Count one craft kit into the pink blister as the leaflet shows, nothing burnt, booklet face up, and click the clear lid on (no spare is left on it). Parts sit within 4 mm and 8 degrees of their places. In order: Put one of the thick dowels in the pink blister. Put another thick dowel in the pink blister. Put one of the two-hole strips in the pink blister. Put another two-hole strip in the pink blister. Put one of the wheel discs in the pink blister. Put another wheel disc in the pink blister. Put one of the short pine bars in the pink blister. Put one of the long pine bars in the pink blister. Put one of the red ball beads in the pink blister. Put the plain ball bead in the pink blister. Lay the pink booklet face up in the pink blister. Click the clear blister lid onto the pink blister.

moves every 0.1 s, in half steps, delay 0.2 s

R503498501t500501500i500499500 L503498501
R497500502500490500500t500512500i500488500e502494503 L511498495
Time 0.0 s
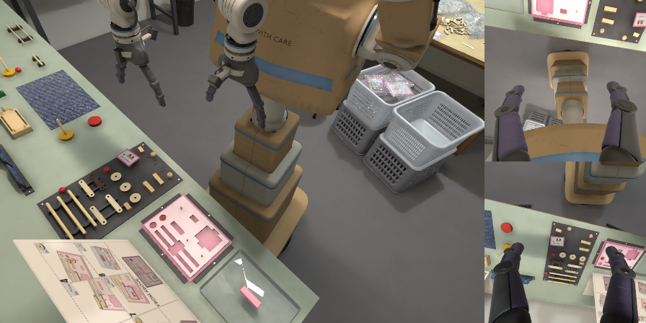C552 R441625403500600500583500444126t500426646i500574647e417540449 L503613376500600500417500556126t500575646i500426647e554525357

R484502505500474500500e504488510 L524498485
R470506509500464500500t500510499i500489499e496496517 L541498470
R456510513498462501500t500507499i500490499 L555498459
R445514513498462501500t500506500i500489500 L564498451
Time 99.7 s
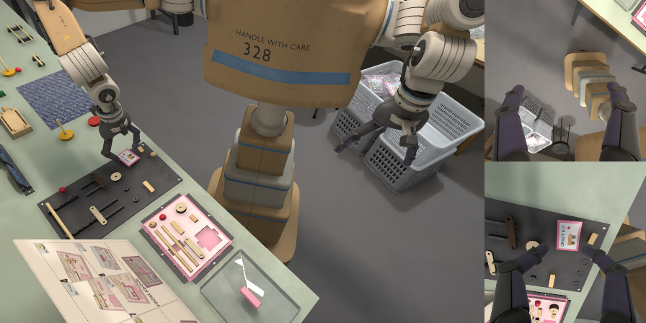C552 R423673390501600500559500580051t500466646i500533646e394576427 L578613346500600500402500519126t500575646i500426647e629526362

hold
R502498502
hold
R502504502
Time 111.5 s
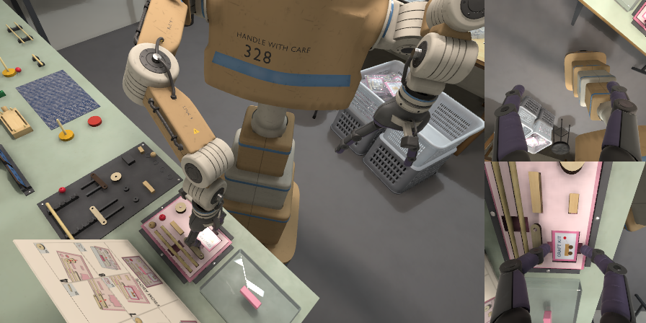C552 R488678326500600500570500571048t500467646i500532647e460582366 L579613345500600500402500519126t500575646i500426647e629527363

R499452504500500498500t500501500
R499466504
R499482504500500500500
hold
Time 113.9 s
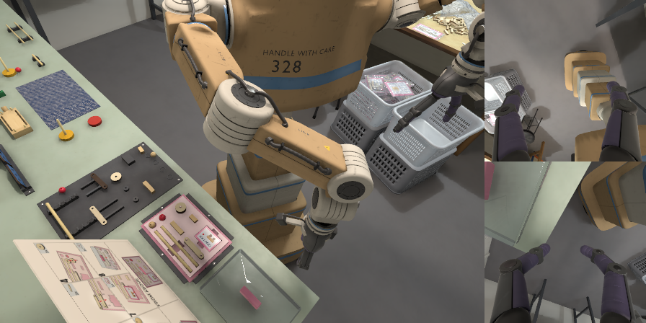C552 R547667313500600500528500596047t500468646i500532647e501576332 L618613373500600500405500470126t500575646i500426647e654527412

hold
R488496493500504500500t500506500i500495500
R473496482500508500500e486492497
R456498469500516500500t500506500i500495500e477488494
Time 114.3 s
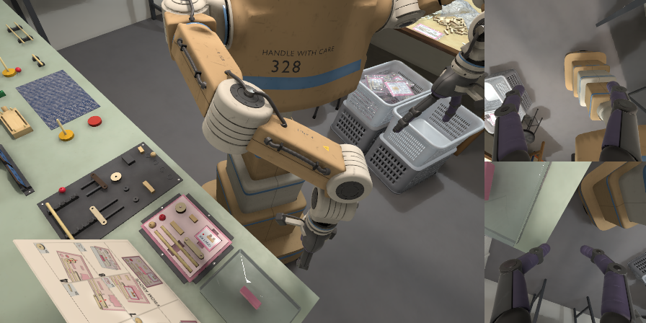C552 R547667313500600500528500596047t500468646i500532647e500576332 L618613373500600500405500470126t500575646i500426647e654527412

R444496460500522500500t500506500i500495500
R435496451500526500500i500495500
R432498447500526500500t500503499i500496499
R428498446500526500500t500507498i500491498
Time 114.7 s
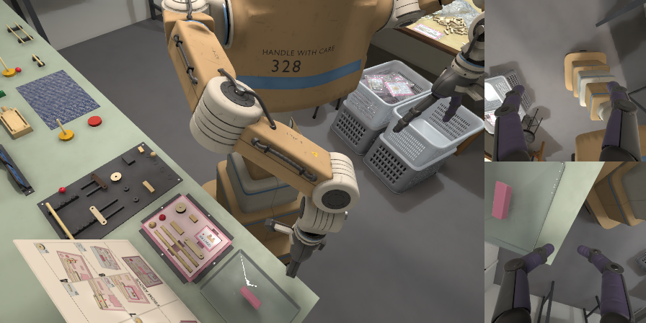C552 R537666305500600500540500591032t500476646i500525647e493574330 L618613373500600500405500470126t500575646i500426647e654527412

R430498447500526500500t500500499i500498500
R440498455500528500500t500499501
R449498464499526502500t500497501
R466496477499524502500
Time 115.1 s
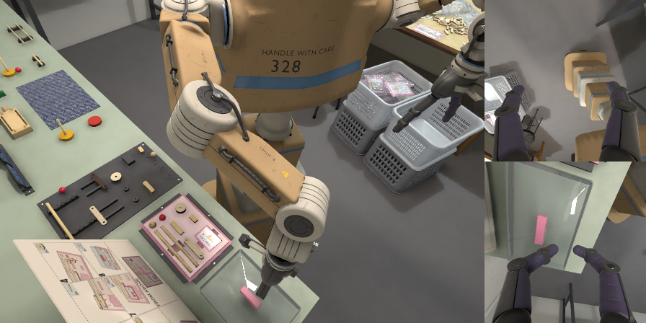C552 R522667293501600501558499581023t500480645i500520646e487576328 L617613373500600500405500470126t500575646i500426647e654527412

R481496487498520499500
R491496497
hold
R499498504499500502500
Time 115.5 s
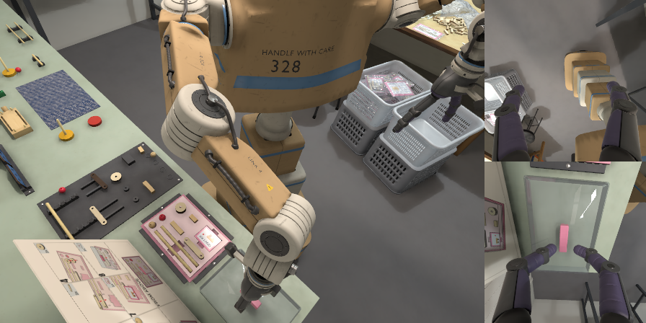C552 R516667287501600500571499571026t500478646i500521647e485577328 L617613373500600500405500470126t500575646i500426647e654527412

hold
hold
hold
hold
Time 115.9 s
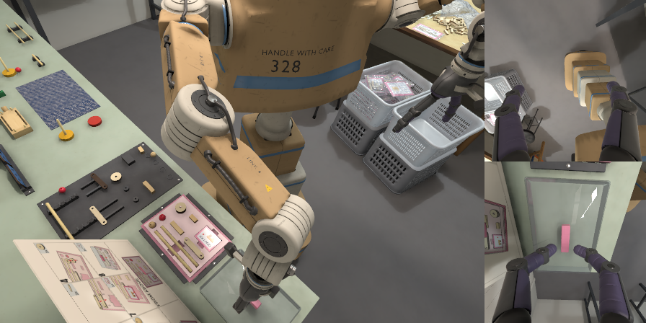C552 R516667287500600500571500571026t500478646i500521647e486577328 L617613373500600500405500470126t500575646i500426647e654527412

hold
R500496506
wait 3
R496512505
R494528504
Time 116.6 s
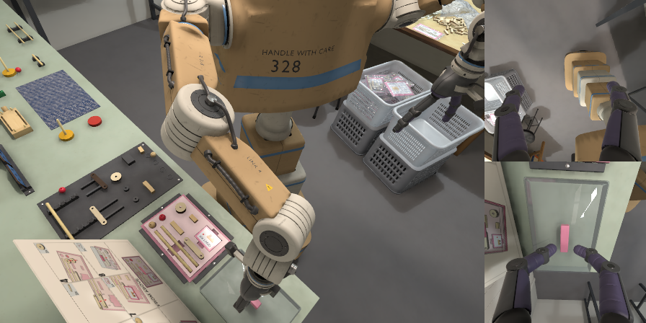C552 R516666288500600500571500571026t500478646i500521647e486576328 L617613373500600500405500470126t500575646i500426647e654527412

R494536504
R497532503
R499524504
R499512504
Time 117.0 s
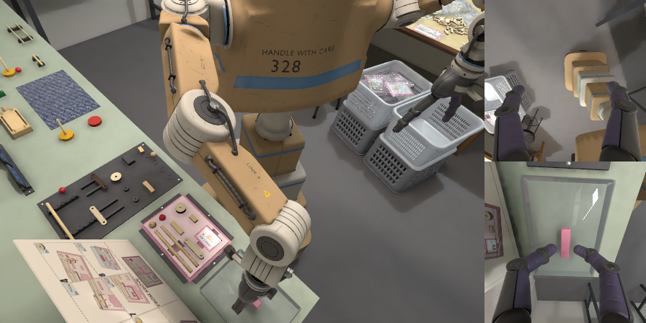C552 R515673288500600500571500571026t500478646i500521647e487581329 L617613373500600500405500470126t500575646i500426647e654527412

hold
hold
hold
Rt500505500i500495500
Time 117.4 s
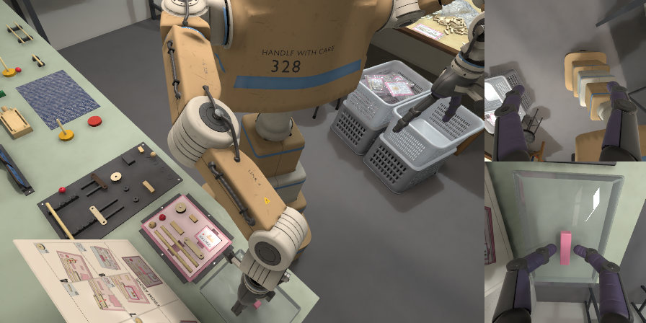C552 R516676288500600500571500571026t500478646i500521647e488583329 L617613373500600500405500470126t500575646i500426647e654527412

hold
Rt500505500i500495500
Rt500505500i500495500
Rt500505500i500495500
Rt500503500i500495500
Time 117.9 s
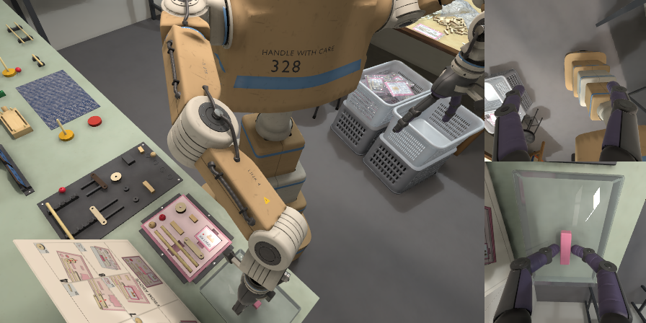C552 R516676288500600500571500571016t500484646i500516647e488583329 L617613373500600500405500470126t500575646i500426647e654527412

Rt500505498i500493497
Rt500512494i500481491
Rt500520490i500471484
Rt500521489i500470483
Ri500470483
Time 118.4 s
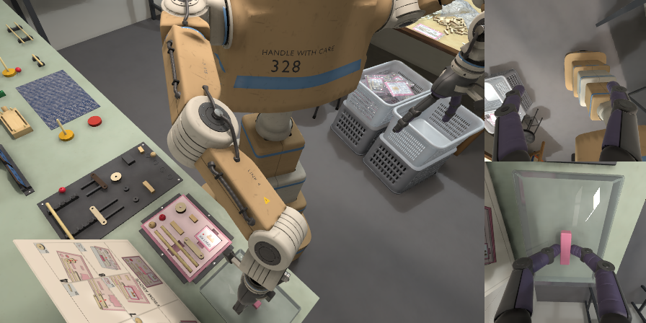C552 R516676288500600500571500571010t500487646i500513646e488583329 L617613373500600500405500470126t500575646i500426647e654527412

hold
hold
R498484506
R495472507
R486460514
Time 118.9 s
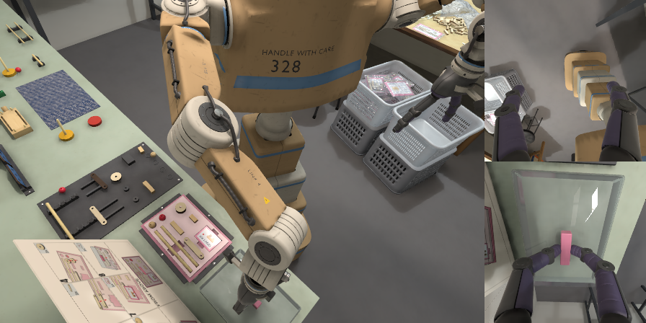C552 R516675288500600500571500571010t500487645i500513646e488583329 L617613373500600500405500470126t500575646i500426647e654527412

R475454527501502498500
R456464546
R439482561
R432494569e406488508
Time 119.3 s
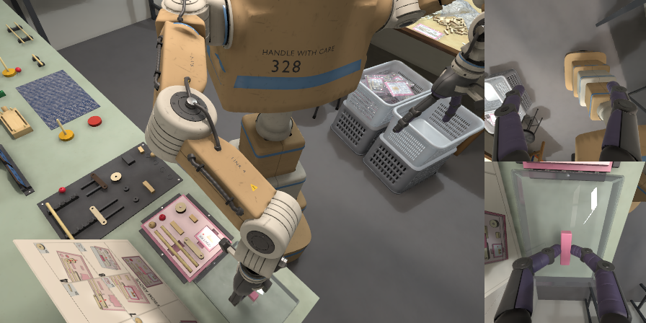C552 R510667293500600499571500570010t500487645i500513646e474576327 L617613373500600500405500470126t500575646i500426647e654527412

R432496571
R432496569
R432498569
R432498569
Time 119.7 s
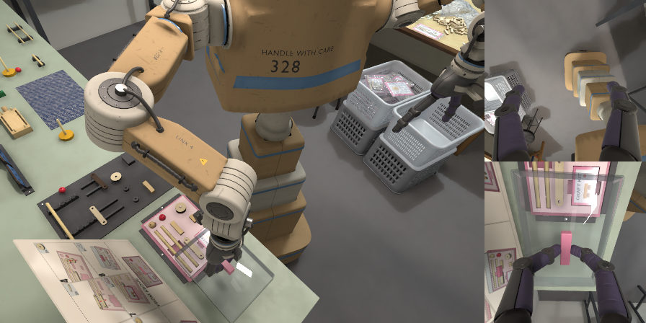C552 R496666307501600499571500570010t500487645i500513646e452574331 L617613373500600500405500470126t500575646i500426647e654527412

R432498569
R437498567
R443500562
R452508551
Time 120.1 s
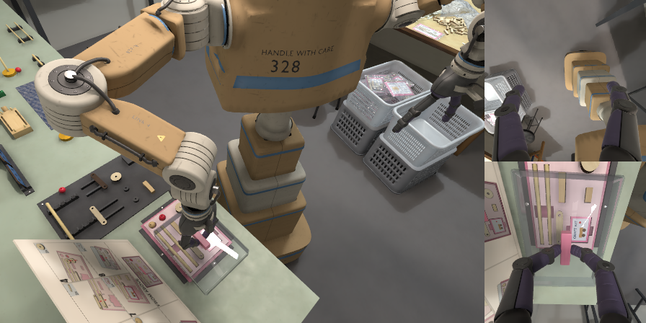C552 R482666322501600499571500570010t500487645i500513646e436575338 L617613373500600500405500470126t500575646i500426647e654527412

R465516536
R482516521
R494512511
R499506504
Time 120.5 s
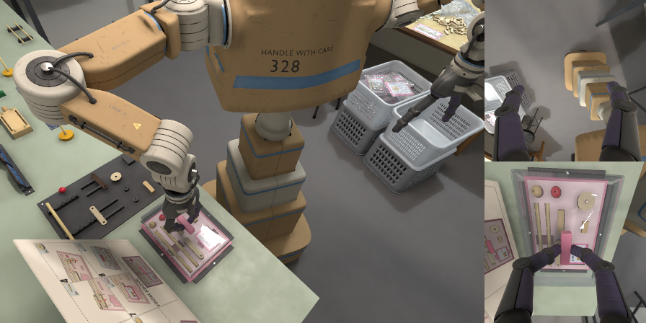C552 R474669330501600500571499570010t500487645i500513646e428577344 L617613372500600500405500470126t500575646i500426647e654527412

hold
hold
hold
hold
hold
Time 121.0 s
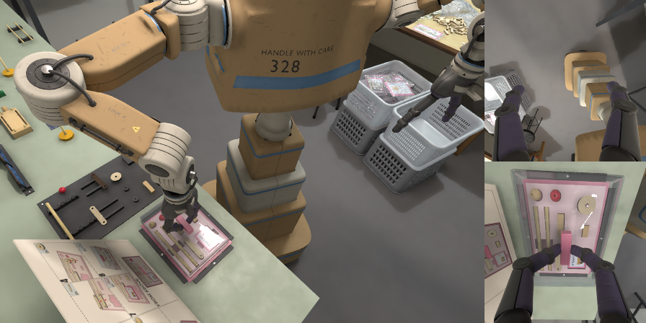C552 R473671330501600500571499570010t500487645i500513646e428578344 L617613372500600500405500470126t500575646i500426647e654527412

R504498499
hold
R502496501
hold
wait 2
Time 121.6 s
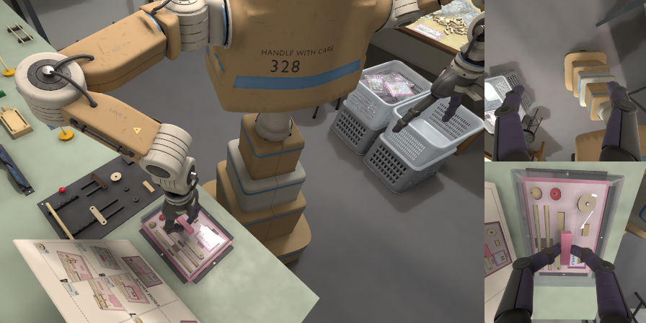C552 R474671329501600500571499570010t500487645i500513646e428578344 L617613372500600500405500470126t500575646i500426647e654527412

R501500503
R499504502499498502500
R499506502
R499506502
R499506502498500499500
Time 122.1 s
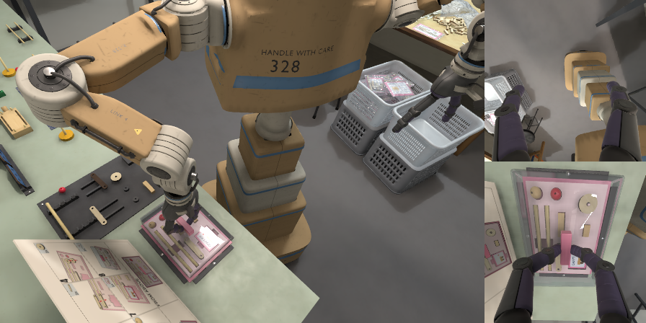C552 R474672329500600500571500571010t500487645i500513646e429578343 L617613372500600500405500470126t500575646i500426647e654527412

R499506502
R499506502
R501504503
hold
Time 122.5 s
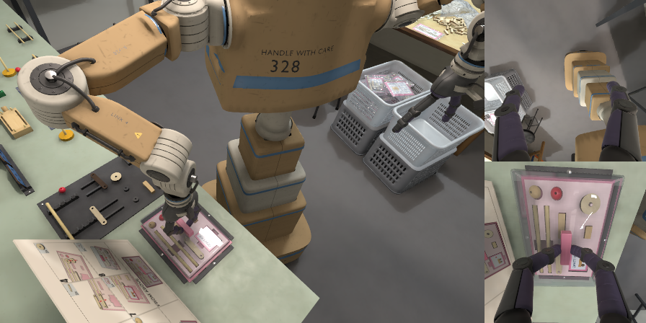C552 R473674329500600500571500571010t500487645i500513646e429579343 L617613373500600500405500470126t500575646i500426647e654527412

hold
hold
R499500502
R499502502
R501504503
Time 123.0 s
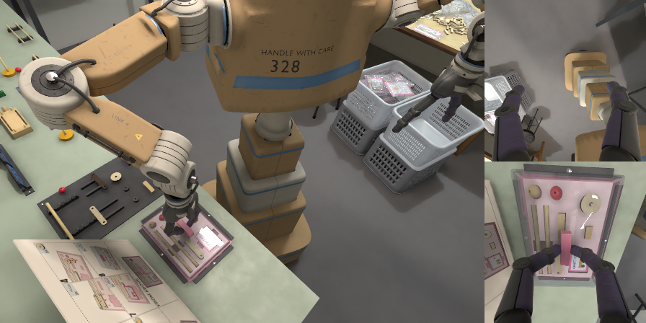C552 R474674329500600499571500571010t500487645i500513646e429580343 L617613372500600500405500470126t500575646i500426647e654527412

R501504503
R499506502
R499510502
R499510502e508502495
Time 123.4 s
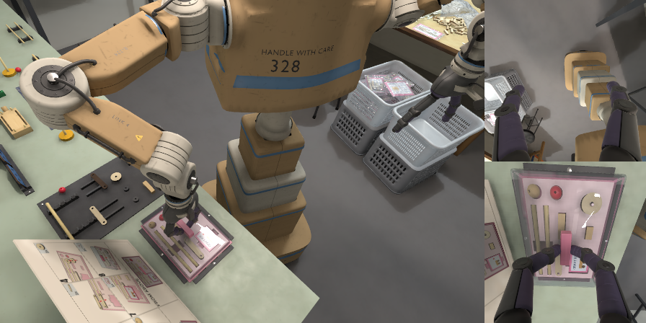C552 R474675329500600499571500571009t500487645i500513646e429580343 L617613373500600500405500470126t500575646i500426647e654527411

R499512502e511502493
hold
hold
hold
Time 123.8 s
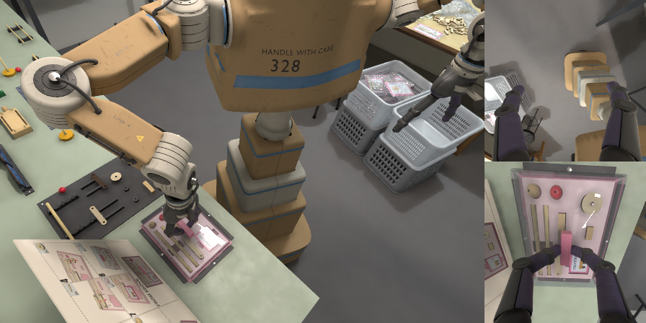C552 R474675329500600499571501571009t500487645i500513645e429579343 L617613373500600500405500470126t500575646i500426647e653527411

R499506502t500510496i500484494
R499502504t500499500i500499500
R499500502t500498500i500502500
R499498502t500496500i500504500
Rt500489500i500510500
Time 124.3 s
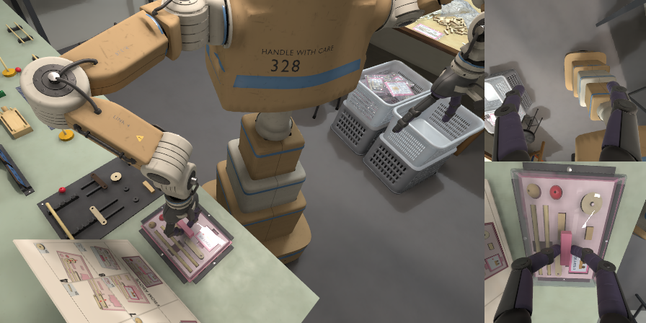C552 R474675329500600500571500571013t500486645i500515646e429579343 L617613372500600500405500470126t500575646i500426647e653527411

R499496502t500479501i500520501
R499488504t500480501i500522501
R499474504t500488500i500519500
R499456504t500498500i500505500
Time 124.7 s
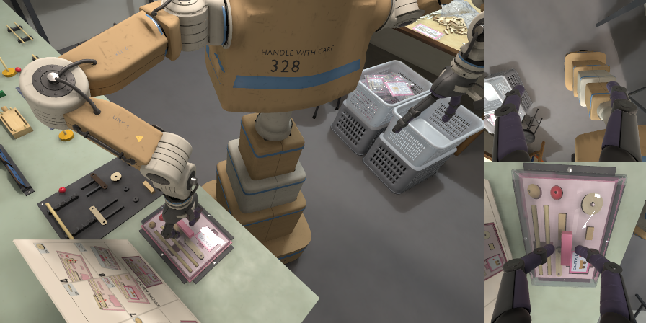C552 R473675329500600500571500571047t500467646i500531646e429579343 L617613372500600500405500470126t500575646i500426647e654527411

R494438506t500502500i500497500
R481424512e481452518 Le499502497
R470418519t500502500e472442530
R466424522i500498500e472454535
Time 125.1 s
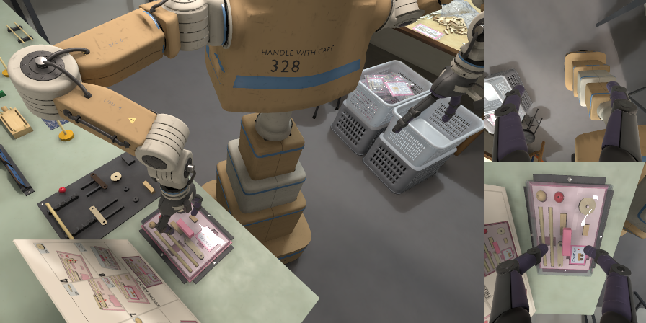C552 R472665330500600499571500571054t500465646i500536646e427575345 L617613372500600500405500470126t500575646i500426647e654527411

R470438519e476468532
R478456513e481480523
R486474508
R494484506
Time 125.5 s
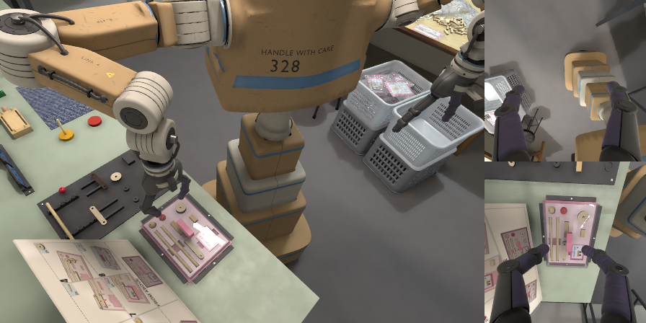C552 R465650333501600499571500571051t500466646i500534646e420566353 L617613373500600500405500470126t500575646i500426647e654527412

hold
hold
hold
hold
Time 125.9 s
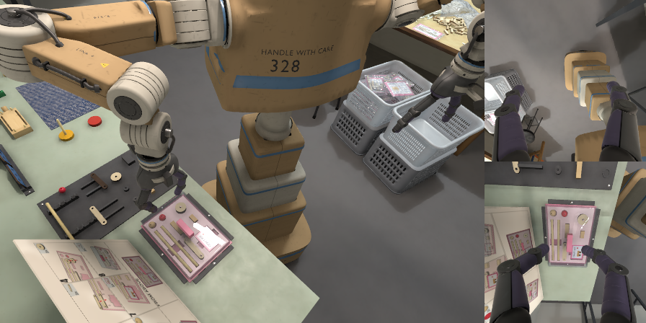C552 R464648334500600499571500571051t500467646i500534646e418565355 L617613372500600500405500470126t500575646i500426647e654527411

hold
hold
hold
hold
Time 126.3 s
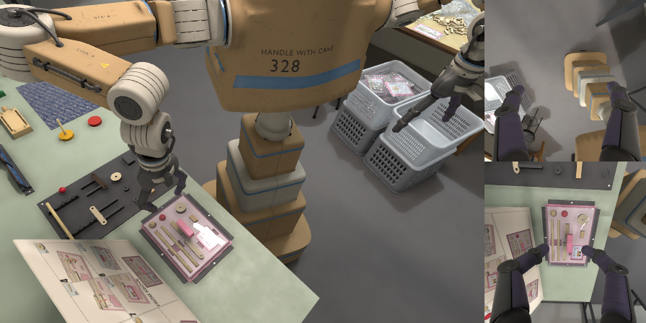C552 R464648334500600500571500571051t500467646i500534646e418565355 L617613372500600500405500470126t500575646i500426647e654527411

hold
hold
hold
hold
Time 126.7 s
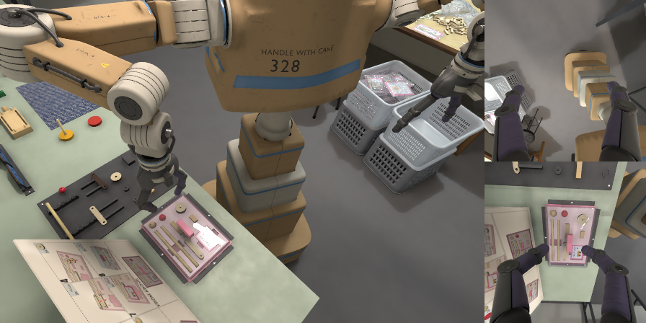C552 R464648334500600500571500571051t500467646i500534646e418565355 L617613372500600500405500470126t500575646i500426647e654527411

done
